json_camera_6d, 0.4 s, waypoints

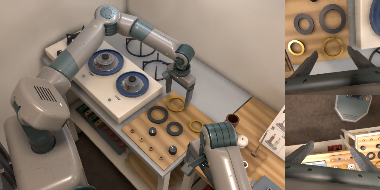R 176 266 901, 0 64 77, -44 -69 58, 128. L 160 10 1389, -1 64 77, -67 -57 47, 104. Base. Camera 1135, 0 -64 -77
{"right": {"position": [0.176, 0.266, 0.901], "rotation": [-0.897, 0.338, -0.286, -0.443, -0.686, 0.577], "gripper": 0.128}, "left": {"position": [0.160, 0.010, 1.389], "rotation": [-0.740, 0.512, -0.437, -0.672, -0.569, 0.473], "gripper": 0.104}, "base": [0.000, 0.000, 0.000]}

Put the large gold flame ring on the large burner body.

{"right": {"position": [0.176, 0.266, 0.901], "rotation": [-0.897, 0.337, -0.287, -0.443, -0.686, 0.577], "gripper": 0.128}, "left": {"position": [0.160, 0.039, 1.424], "rotation": [-0.740, 0.512, -0.436, -0.672, -0.569, 0.473], "gripper": 0.104}, "base": [0.000, 0.000, 0.000]}
